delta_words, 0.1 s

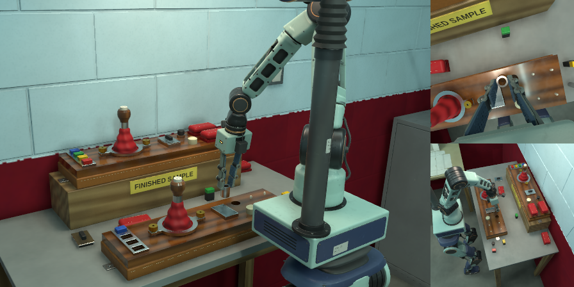R 52 612 1444, -11 98 14, 81 0 58, 28. Base. Camera 751, 1 32 95, 100 -3 0

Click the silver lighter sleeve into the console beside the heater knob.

R right 31 down 10 away 7 tipaway 0 close 9 B500500500
